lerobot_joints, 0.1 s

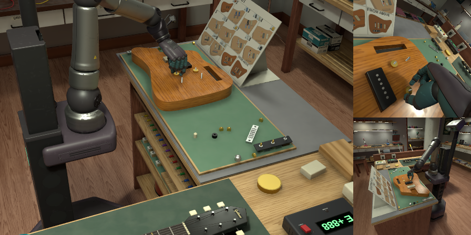R joints -44 13 -13 108 -38 65 107, 454 113 932, 0 -1 -100, 52 -85 1, 12, tips 16 28 125, 16 66 125, 7 45 63, -10 43 56, -22 41 51. Torso joints 557. Base. Camera -184 -1321 1831, 33 74 -58, 92 -39 2
{"j1.pos": -44.0, "j2.pos": 12.7, "j3.pos": -13.5, "j4.pos": 107.6, "j5.pos": -38.4, "j6.pos": 65.2, "j7.pos": 107.4, "grip.pos": 13, "thumb_x.pos": 15.7, "thumb_y.pos": 27.7, "thumb_z.pos": 124.9, "index_x.pos": 15.7, "index_y.pos": 65.6, "index_z.pos": 124.9, "middle_x.pos": 6.6, "middle_y.pos": 44.5, "middle_z.pos": 62.9, "ring_x.pos": -9.9, "ring_y.pos": 42.8, "ring_z.pos": 55.7, "little_x.pos": -21.7, "little_y.pos": 41.5, "little_z.pos": 50.9, "t1.pos": 557.2, "forward.pos": 0.0, "left.pos": 0.0, "turn_left.pos": 0.0}

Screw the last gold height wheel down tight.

{"j1.pos": -40.0, "j2.pos": 3.4, "j3.pos": -12.8, "j4.pos": 118.3, "j5.pos": -43.9, "j6.pos": 42.6, "j7.pos": 81.2, "grip.pos": 14, "thumb_x.pos": 15.5, "thumb_y.pos": 27.3, "thumb_z.pos": 124.8, "index_x.pos": 15.7, "index_y.pos": 66.0, "index_z.pos": 124.9, "middle_x.pos": 6.6, "middle_y.pos": 44.6, "middle_z.pos": 62.9, "ring_x.pos": -10.1, "ring_y.pos": 42.4, "ring_z.pos": 56.0, "little_x.pos": -21.3, "little_y.pos": 41.5, "little_z.pos": 50.9, "t1.pos": 557.2, "forward.pos": -0.1, "left.pos": 0.0, "turn_left.pos": 0.0}
